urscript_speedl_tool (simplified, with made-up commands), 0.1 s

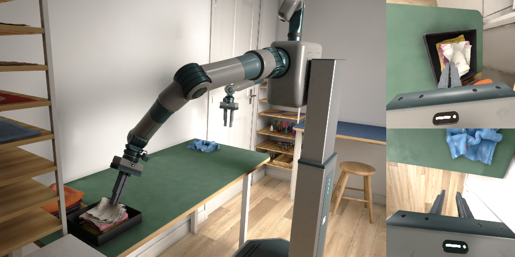R 264 487 2122, 0 100 0, -80 0 59, 35. L -287 548 1040, -30 87 -40, -52 -50 -69, 4. Base. Camera 1396, 1 24 97, 100 -2 0

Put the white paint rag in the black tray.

right: speedl(in_tool([0.000, 0.000, 0.000, 0.00, 0.00, 0.00]), a=5)
right: rq_move(185)
left: speedl(in_tool([-0.003, -0.015, 0.007, 0.00, 0.00, 0.00]), a=5)
left: rq_move(244)
set_base([0.000, 0.000, 0.00])
